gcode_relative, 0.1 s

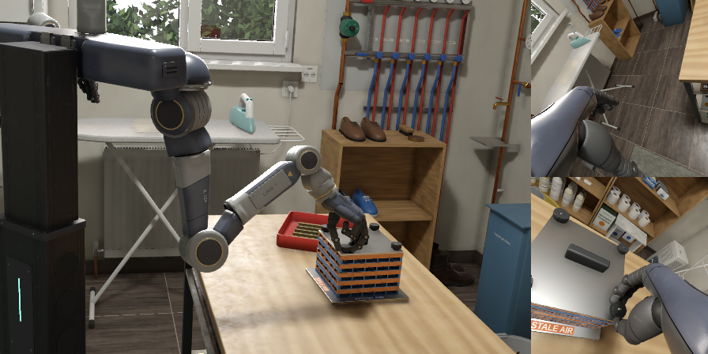R 373 -481 138, 1 -1 -100, 53 -85 1, 15, tips 6 32 123, 25 59 124, 8 65 125, -10 42 56, -22 42 51. L 337 358 363, 0 0 -100, -100 0 0, 96, tips 15 12 123, 21 -106 124, 4 -106 125, -13 -107 122, -28 -104 102. Base. Camera -1060 -1127 746, 82 50 -28, 54 -84 6

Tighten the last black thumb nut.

T1 G91 G1 X0.0 Y0.0 Z0.0 A0.0 B0.0 C0.0 S13.5
T1 M100 (thumb) -3.9 -8.5 1.9
T1 M100 (index) 1.0 3.9 1.0
T1 M100 (middle) 1.0 5.6 2.0
T1 M100 (little) -0.3 -0.1 1.2
